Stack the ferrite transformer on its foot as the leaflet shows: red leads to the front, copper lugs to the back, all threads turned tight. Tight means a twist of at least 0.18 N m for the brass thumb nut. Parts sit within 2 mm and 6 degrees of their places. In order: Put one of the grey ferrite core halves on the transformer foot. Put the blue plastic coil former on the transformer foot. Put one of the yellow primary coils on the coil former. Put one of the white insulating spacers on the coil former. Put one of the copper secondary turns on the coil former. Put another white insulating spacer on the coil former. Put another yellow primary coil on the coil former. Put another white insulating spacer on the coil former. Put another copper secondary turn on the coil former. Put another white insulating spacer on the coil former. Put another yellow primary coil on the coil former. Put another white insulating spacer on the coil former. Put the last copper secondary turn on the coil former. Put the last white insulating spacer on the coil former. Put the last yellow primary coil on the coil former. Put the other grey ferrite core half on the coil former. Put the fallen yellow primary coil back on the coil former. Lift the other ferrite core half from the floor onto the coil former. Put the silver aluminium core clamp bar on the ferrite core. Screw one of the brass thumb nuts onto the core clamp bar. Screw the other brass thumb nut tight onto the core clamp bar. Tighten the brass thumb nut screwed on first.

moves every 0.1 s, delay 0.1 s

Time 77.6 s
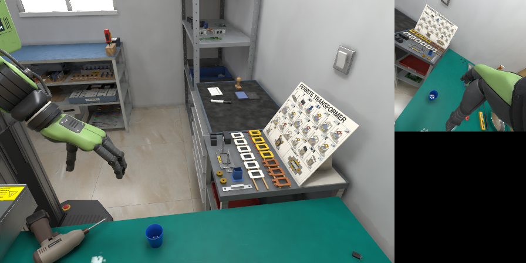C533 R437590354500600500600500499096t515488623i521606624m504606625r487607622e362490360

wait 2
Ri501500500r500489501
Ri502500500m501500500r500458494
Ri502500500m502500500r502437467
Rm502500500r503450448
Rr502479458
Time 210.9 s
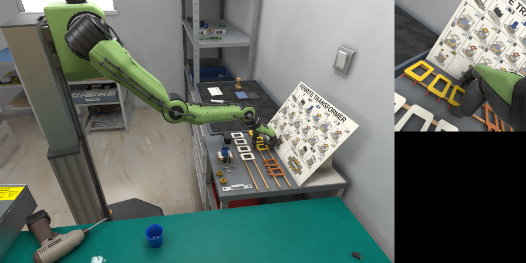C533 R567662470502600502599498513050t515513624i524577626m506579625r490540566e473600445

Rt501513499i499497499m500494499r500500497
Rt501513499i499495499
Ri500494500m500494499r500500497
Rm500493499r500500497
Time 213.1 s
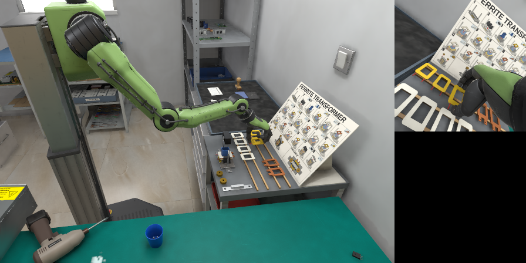C533 R557652470502600500599498515048t515515624i524577625m506577626r490537563e465607442

R462487499499497500500
R470490499499498500500
R479493500
R489497501500499501500
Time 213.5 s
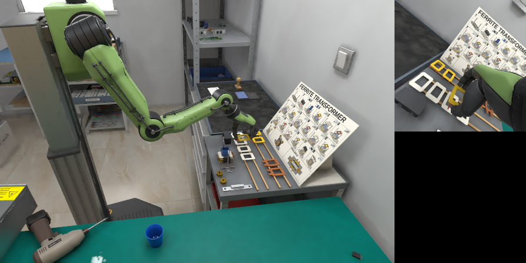C533 R542647469503600499598497519048t515515624i524577625m506577626r490537563e450615438

hold
hold
hold
hold
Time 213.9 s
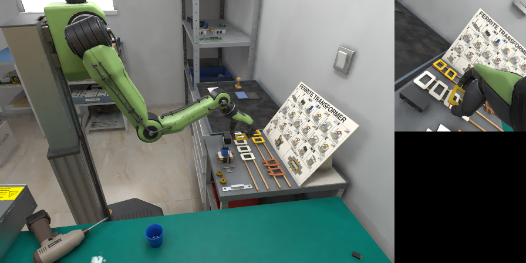C533 R541647469502600499598498520048t515515624i524577625m506577626r490537563e450616438

hold
B500500495
B500500481
R500500499 B500500465
R499500498 B500500457
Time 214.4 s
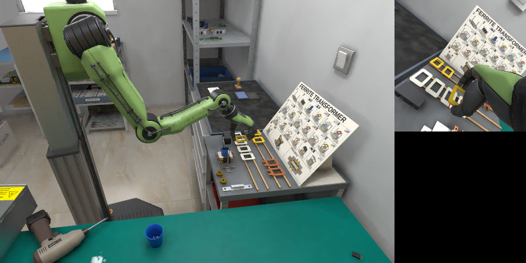C533 R541647461502600498599498514048t515515624i524577625m506577626r490537563e448616434

B500500463
B500500480
R501499502
hold
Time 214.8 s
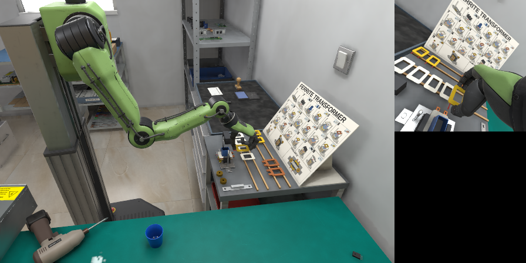C533 R540647450502600498600498507048t515515624i524577625m506577626r490537563e445616430

hold
hold
R499500499
hold
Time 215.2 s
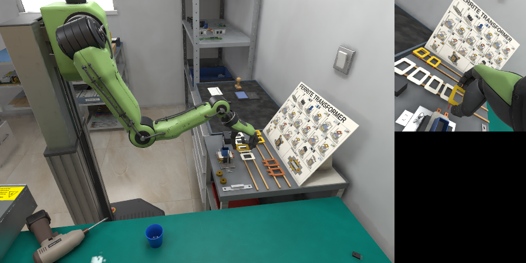C533 R540647450502600498600498508048t515515624i524577625m506577626r490537563e446616430

hold
hold
hold
R493496500
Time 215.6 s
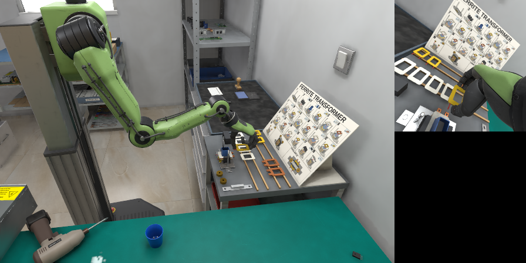C533 R540647450502600498600498508048t515515624i524577625m506577626r490537563e445616430

R485492501500499500500
R476489502500498500500
R470488502500498500500
R468495502500497500500
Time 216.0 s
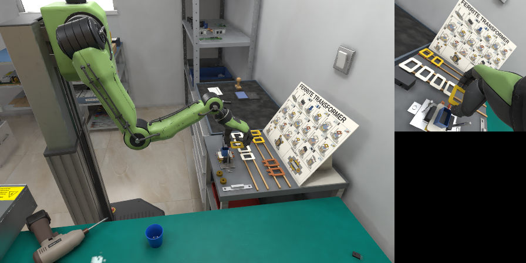C533 R532643451503600498600498509048t515515624i524577625m506577626r490537563e441617429

R472505502
R483511501500498501500
R495511501
R500508501
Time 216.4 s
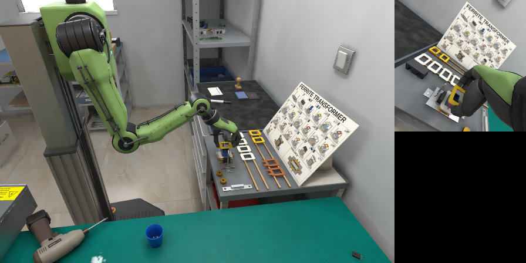C533 R523645451502600498599498512048t515515624i524577625m506577626r490537563e431620428

hold
R500501500
R500501500
hold
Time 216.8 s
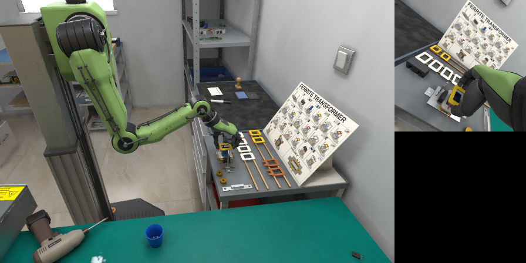C533 R523647451502600498599498512048t515515624i524577625m506577626r490537563e431620428

hold
hold
R500501500499499500500
R501503500
R501503501
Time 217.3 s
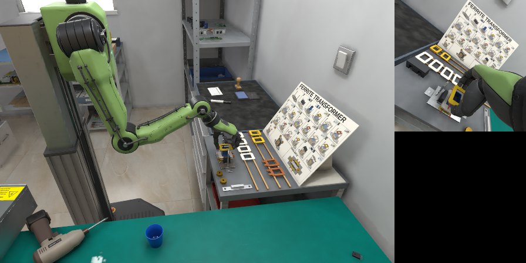C533 R523647451502600497599498513048t515515624i524577625m506577626r490537563e431620428

R500503501
R500504500
R500506500
R500510500
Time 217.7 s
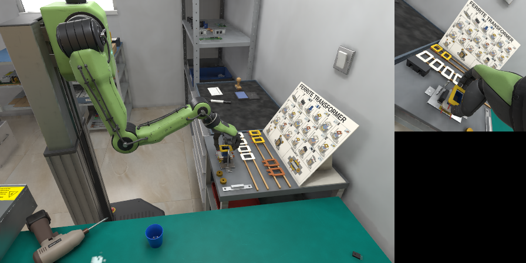C533 R523649451502600498599498514048t515515624i524577625m506577626r490537563e430621428

R499512500500500500500
R499512500
R500510500
R500506500500500500500
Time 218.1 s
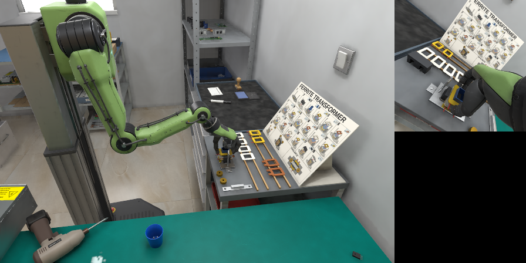C533 R523654451502600498599499514048t515515624i524577625m506577626r490537563e429621428

hold
hold
Rt500509499i500497499m500495499r500499501
Rt500503500i500499500m500498500r500499500
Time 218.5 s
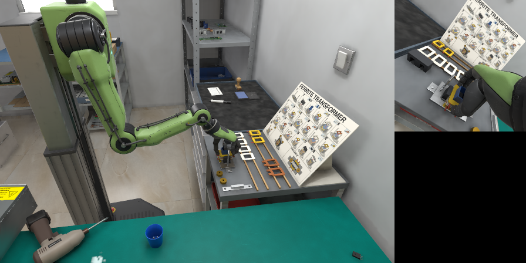C533 R523655451502600498599498514048t515515624i523577625m506577626r490537563e429621428

Rt500499500i500501500m500501500r500501500
Rt500498500i500502500m500502500r500501499
Rt500497500i500503500m500504500
Rt500496500i500504500m500505500
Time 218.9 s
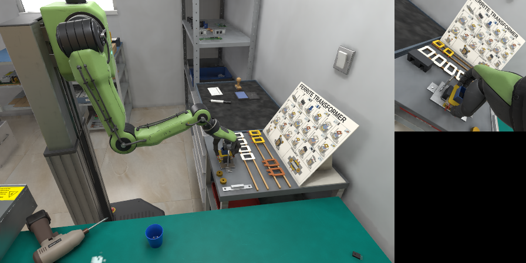C533 R523655451502600498599498514052t515512625i524579625m506579626r490537562e429621428

Rt500493500i500509500m500511500r500501502
Rm500511500r500502503
Rm500509499
Ri500501500m500501500
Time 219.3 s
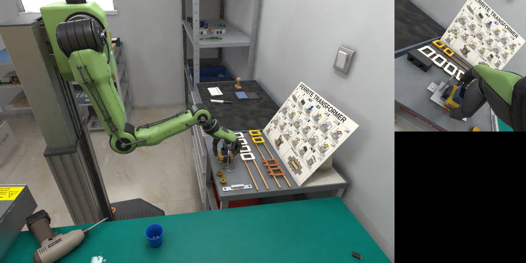C533 R523655451502600498599499514068t515506625i524588625m506590626r490539565e429621428

R500499501m500498500r500501501
R500491501m500497500
R502483501
R512477501
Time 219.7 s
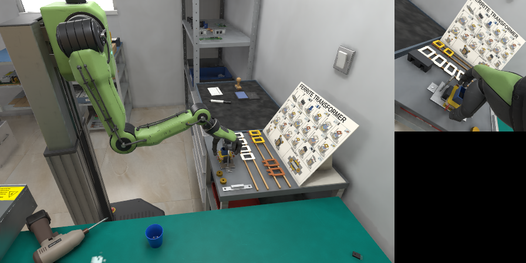C533 R523652451502600498599498514069t515505625i524588625m506589625r490540566e430621429

R525475503
R538486505500501500500
R546499506
R543513506
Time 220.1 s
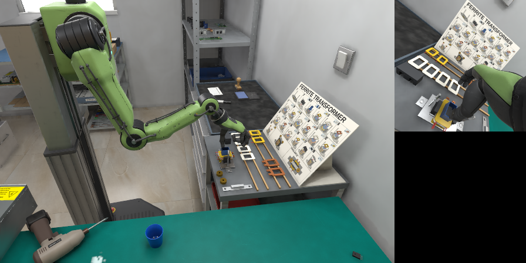C533 R535645453502600497599498513069t515505625i524588625m506589625r490540566e445616432

R533520504
R518520502
R506515500
R501509500
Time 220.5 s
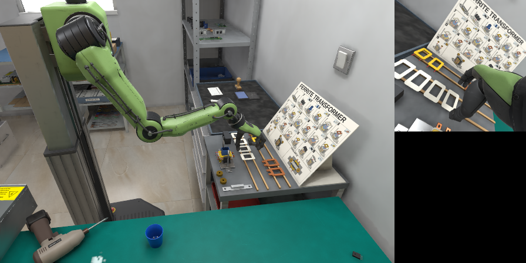C533 R547653454501600498599499513069t515505625i524588625m506589625r490540566e452613434

R500505500
hold
hold
hold
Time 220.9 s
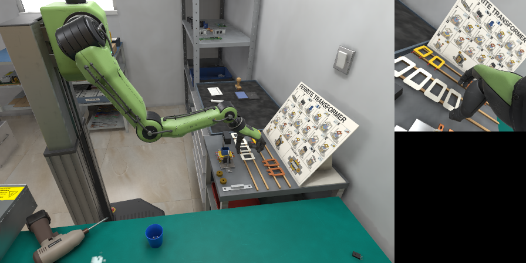C533 R547655454502600498599498513069t515505625i524588625m506589625r490540566e451613434

R500508500t500504500i500496500m500496500
R500516500t500503500i500498500m500498500
R500517500501501500500t500508500i500496500m500496500r500500498
R500514500t500501500i500499500m500499500r499500500
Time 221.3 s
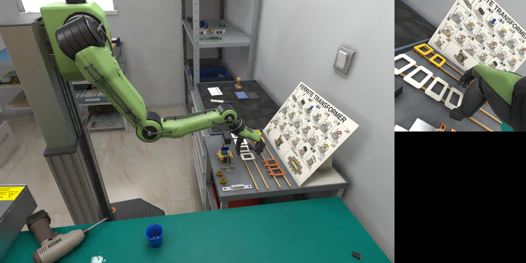C533 R547659454502600498599498513063t515508625i524586625m506586625r490540566e451613434

R499509500t500504500i500496500m500497500r500500499
Rt500498500i500499500m500499500r500500501
Rt500499500i500501500
hold
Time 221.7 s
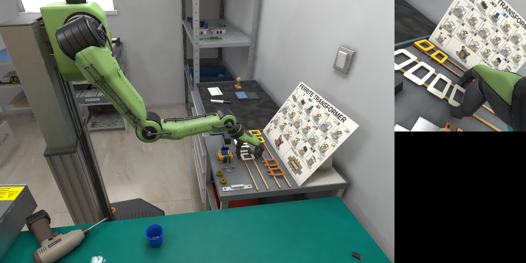C533 R547662454502600499599498512059t515510625i524584625m506584625r490540566e451613434

Rt500504500i500495500m500496500
Ri500495500m500495500
Rt500504500i500495500m500495500
Rt500499500i500499500m499500500
Rt500504500i500498500m500499500
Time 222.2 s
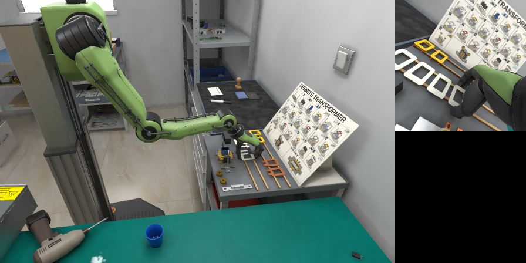C533 R547662454502600499599498512055t515511625i524580625m506581625r490540566e451613434

Rt501510499i500496500m500497499r500500497
Rm500496499
Ri499495499m500495499r500500497
Rt500508499r500500497
hold
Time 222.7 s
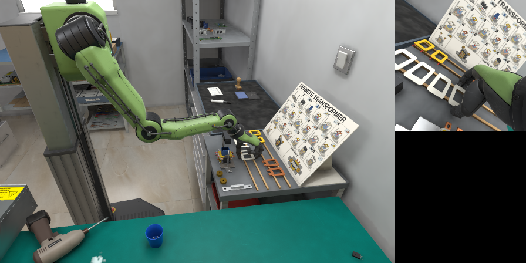C533 R547662454502600499599498512052t515513624i524580625m506580625r490540562e451613434

Rt500509499i500495500r500500497
Rr500499500
hold
hold
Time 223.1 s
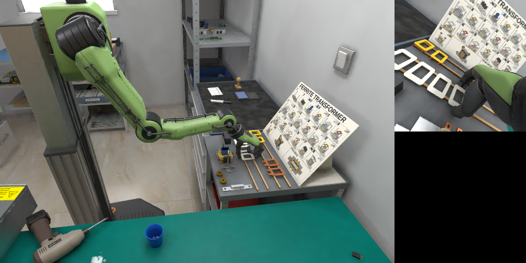C533 R547662454502600499599498512052t515513624i524580625m506580625r490539560e451613434

Rr500499501
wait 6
R500490500
R498480500
R489470498
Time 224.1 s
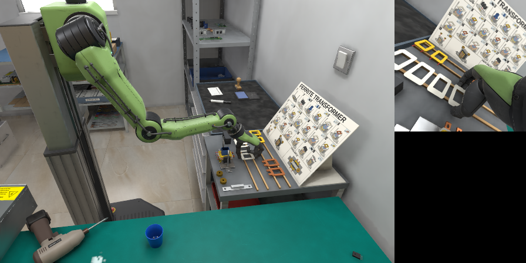C533 R547659454502600499599498512052t515513624i524580625m506580625r490538561e451613434

R478465497499500500500
R466465496
R457471495
R456485495
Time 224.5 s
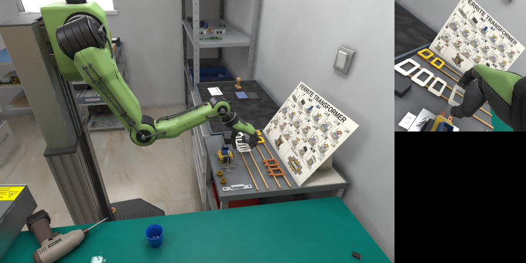C533 R536645453503600498599497512052t515513624i524580625m506580625r490538561e441618431

R461498496
R476508498500499501500
R492513500
R500511501
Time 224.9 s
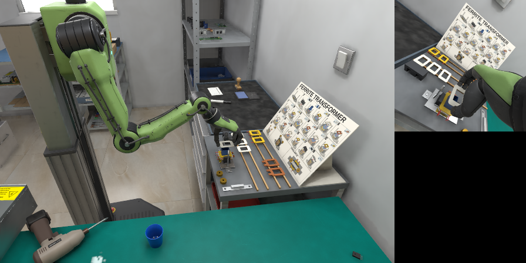C533 R523644451503600498599498513052t515513624i524579625m506580625r490538561e431620428

R500506500
hold
R500500500
hold
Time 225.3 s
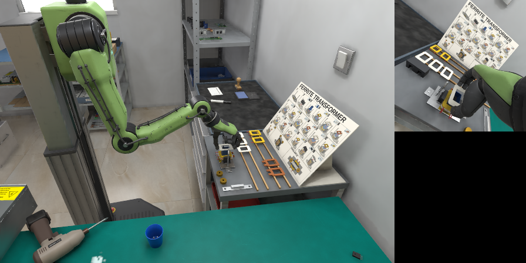C533 R523647451502600498599498513052t515513624i524580625m506580625r490538561e431620428

hold
hold
hold
R499502500501501500500
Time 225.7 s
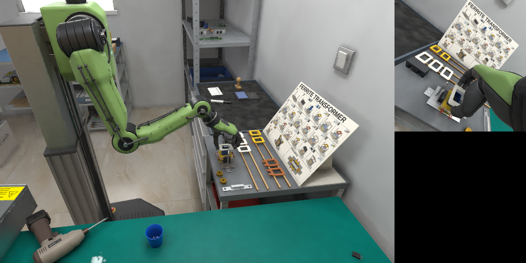C533 R523647451502600498599498513052t515513624i524579625m506580625r490538561e431620428

R499505500502502500500
R500505500
R500504500501501499500
R500504500
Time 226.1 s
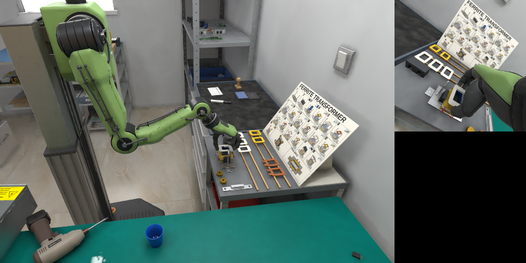C533 R523648451502600500599498511052t515513624i524580625m506580625r490538561e430621428

R500506500500500500500
R500509500
R500512500
R500512500
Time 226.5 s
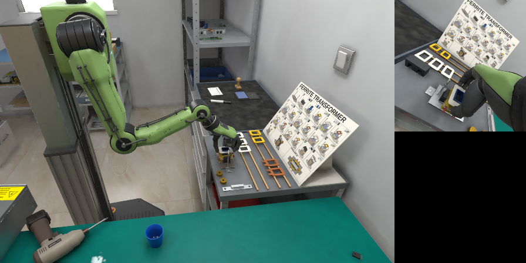C533 R523652451503600500599497511052t515513624i524579625m506580625r490538561e429621428

R500510500
R500506501
hold
hold
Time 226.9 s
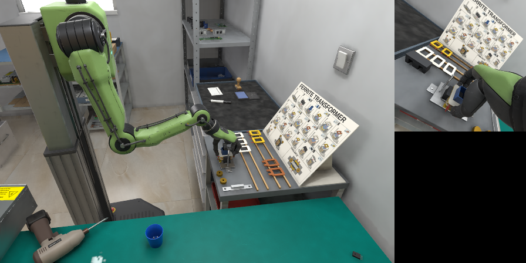C533 R523655451503600500599497511052t515513624i524580625m506580625r490538561e428621428

hold
Rt500505500i500498500m500498500
Rt500499500i500499500m500499500
Rt500498500i500502500m500502500
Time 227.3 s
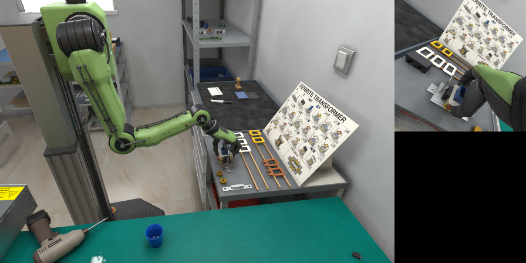C533 R523655451503600500599497511053t515512624i524580625m506580625r490538561e428621428

Rt500498500i500503500m500503500
Rt500497500i500505500m500504500
R500500500t500496500i500506500m500505500r500500501
Rt500497500i500504500m500505500r500501503
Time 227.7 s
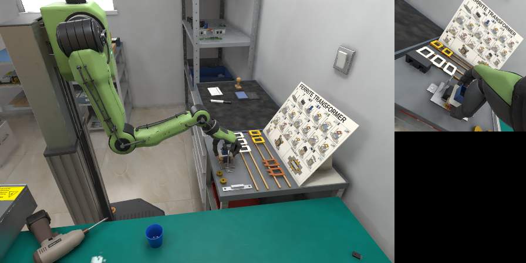C533 R523655451503600500599497511061t515508624i524585625m506584625r490538562e428621428

Rm500505500r500501503
R500495499r500501503
R500487498500502501500m500500501r500501502
R500480488500505503500m500498500
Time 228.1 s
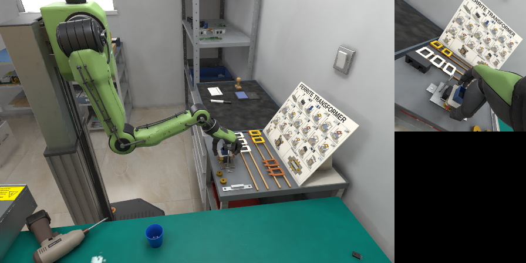C533 R523653451502600500600498510066t515507624i524587625m506588625r490540565e429621428

R500478473498511505500m500498500
R499481459498517507500
R499485453498521509500
R499488451497524509500
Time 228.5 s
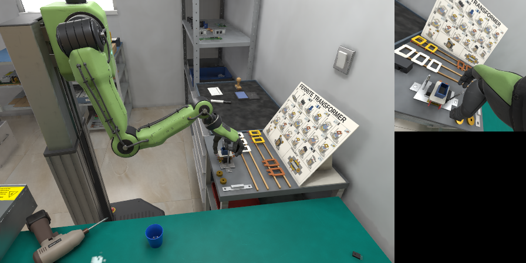C533 R522645435492600498599508486065t515507624i524587625m506586625r490540566e435618418

R499489452497525507500
R498489453497525505500
R497488453496524504500
R497490458495520503500
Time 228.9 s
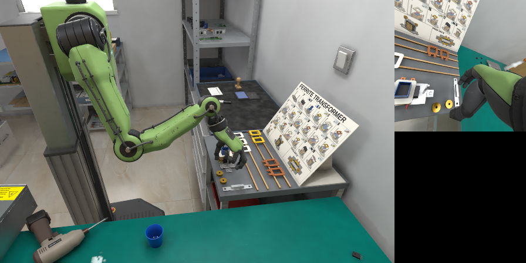C533 R521640415483599499586514451065t515507624i524587625m506586625r490540566e441613405

R498492467496513501500
R499495479497507500500
R499497491498503500500
R499499497
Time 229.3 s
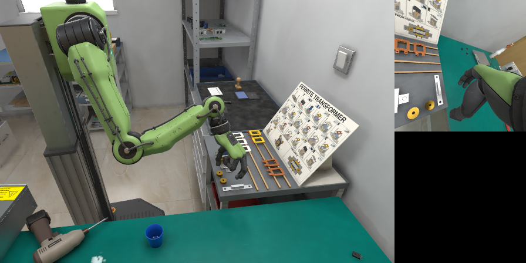C533 R520638406482598497578513439065t515507624i524587625m506586625r490540566e442610400

hold
hold
B500500503
B500500514
B500500529
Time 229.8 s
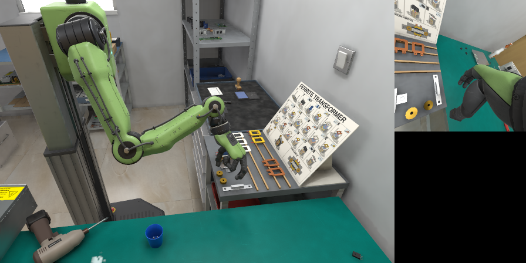C533 R520638406482598497579512440065t515507624i524587625m506586625r490540566e443610400

R501500502 B500500543
B500500554
B500500564
R500499501 B500500570
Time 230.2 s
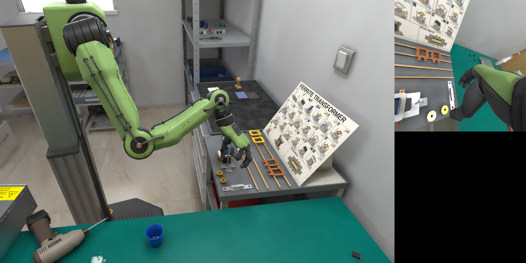C533 R528638426483598495586513451065t515507624i524587625m506586625r490540566e453610411

B500500573
B500500572
B500500569
R499500500500500500500 B500500562
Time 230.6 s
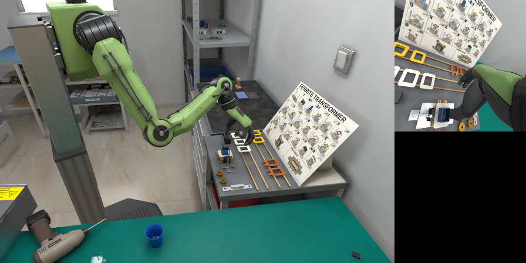C533 R534638458484598491595513471065t515507624i524587625m506586625r490540566e464610427

B500500553
B500500541
B500500528
B500500513
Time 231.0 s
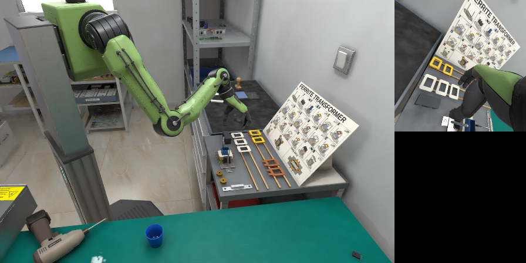C533 R534638480486598488598513485065t515507624i524587625m506586625r490540566e469610437

R500500499 B507500501
B520500495
B530500493
B530500493
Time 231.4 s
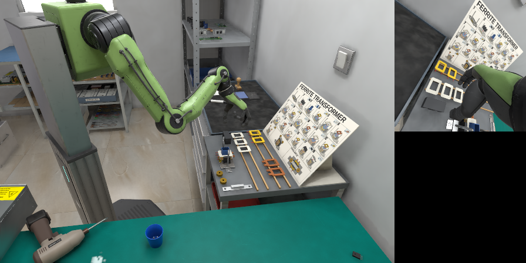C533 R537637483486598489598512486065t515507624i524587625m506586625r490540566e474610442

B519500495
R498499498
hold
hold
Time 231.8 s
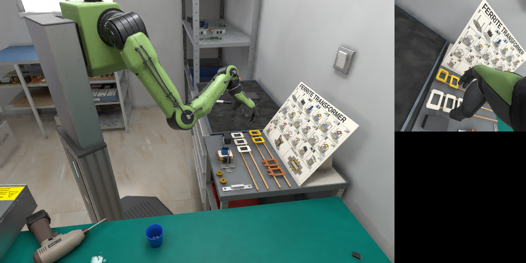C533 R543638487485598488598513485065t515507624i524587625m506586625r490540566e478610444

hold
hold
hold
hold
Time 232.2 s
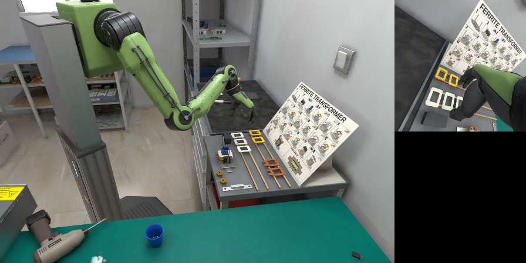C533 R543638487485598488598513485065t515507624i524587625m506586625r490540566e477610444

R499499498t500501500m500499500
R503502493499503499500t500509500i500491500m500491500
R508505485498506499500t500512500i500488500m500488500
R513507474497512499500t500512500i500488500m500488500
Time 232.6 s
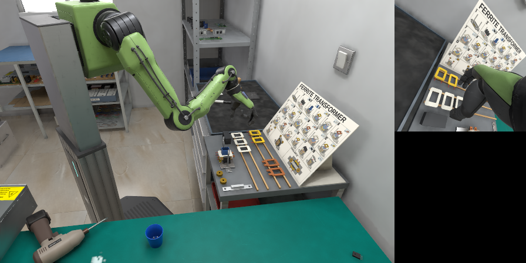C533 R544638485486598488598512482055t515512624i524582626m506581625r490540566e478609442

R516509465497517498500t500510500i500488500m500488500
R518510461497521498500t500509500i500487500m500488500
R518510460498524497500t500510500i500494500m500493500
R518509462498525497500t500509500i500494500m500495500
